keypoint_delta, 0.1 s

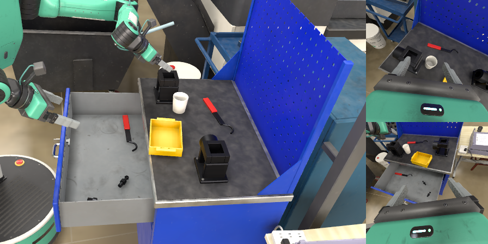R -235 660 818, 65 62 44, 57 -2 -82, 110. L 21 740 1276, 68 64 35, 47 -2 -88, 87. Camera 1809, 8 62 78, 99 -13 0

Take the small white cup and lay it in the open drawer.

R500500500501501500501501500 L525529476493504536471504510
